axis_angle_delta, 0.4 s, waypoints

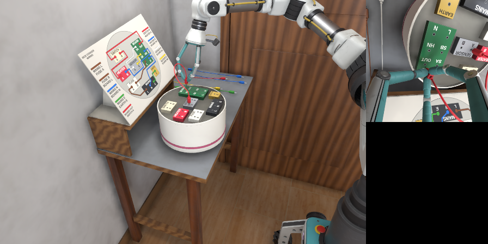R 720 -248 947, 16 34 -93, 32 87 37, 5, tips 0 -4 198, 9 5 198, -10 6 198. Base. Camera 351 764 1553, 29 -73 -61, -94 -32 -7

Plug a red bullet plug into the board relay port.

position: -0.1 0.1 -0.3; rotation: -0.58 0.82 0.01 2.4; gripper: 0.6; thumb: 0.0 0.2 -0.1; index: -2.2 -0.3 -0.8; middle: 2.3 -0.5 -0.9
base: 0.0 0.0 0.0
